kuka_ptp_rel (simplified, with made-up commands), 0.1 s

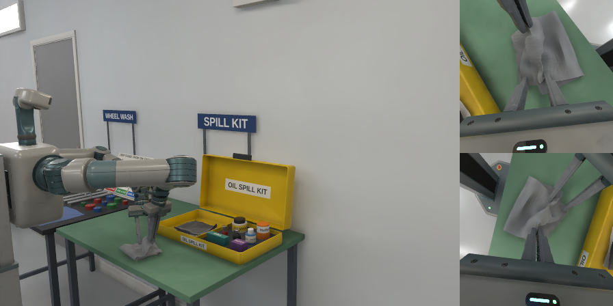R joints 99 59 -118 129 -87 60 -32, 435 -242 73, -9 25 -96, 99 14 -6, 4. L joints 86 9 -109 98 99 -50 -32, 474 -138 19, -21 -37 -90, -90 43 4, 40. Torso joints 735. Base. Camera -503 -1559 697, 73 66 -16, 67 -74 -1

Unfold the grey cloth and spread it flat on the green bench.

R: PTP_REL {A1 -0.01, A2 0.00, A3 0.00, A4 -0.05, A5 0.04, A6 0.00, A7 -0.06}
R: GRIP(0.0)
L: PTP_REL {A1 -0.02, A2 -0.01, A3 0.02, A4 -0.06, A5 0.03, A6 -0.03, A7 -0.05}
